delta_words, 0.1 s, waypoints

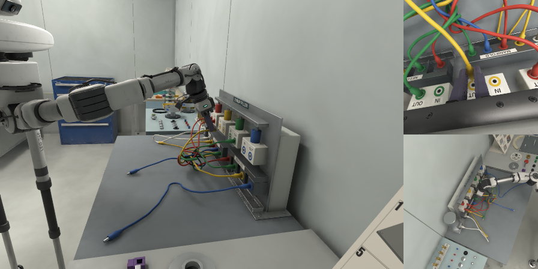R 51 264 881, 40 91 8, -23 1 97, 13. Base. Camera 1240, 2 32 95, 100 -5 0

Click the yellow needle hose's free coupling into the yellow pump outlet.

R right 4 near 2 tipaway 0 close 13 B500500500
